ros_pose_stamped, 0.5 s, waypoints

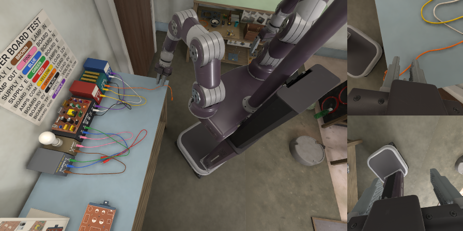R 189 -354 225, 0 0 -100, -35 -94 0, 94. L 399 212 62, -21 42 -88, 90 43 0, 23. Base. Camera -148 513 872, 35 -27 -90, -56 -83 4
right_pose: {position: {x: 0.1895, y: -0.3541, z: 0.2252}, orientation: {x: 0.984, y: -0.177, z: -0.001, w: 0.001}}
right_gripper: {position: 0.0940}
left_pose: {position: {x: 0.3993, y: 0.2115, z: 0.0618}, orientation: {x: -0.516, y: -0.822, z: -0.126, w: 0.206}}
left_gripper: {position: 0.0230}
base: {forward: 0.0000, left: 0.0000, turn_left: 0.000}

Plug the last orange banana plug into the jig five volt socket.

right_pose: {position: {x: 0.1893, y: -0.3541, z: 0.2252}, orientation: {x: 0.984, y: -0.177, z: -0.001, w: 0.001}}
left_pose: {position: {x: 0.4042, y: 0.2010, z: 0.0605}, orientation: {x: -0.656, y: -0.729, z: -0.127, w: 0.146}}
left_gripper: {position: 0.0277}
base: {forward: 0.0001, left: -0.0001, turn_left: 0.000}
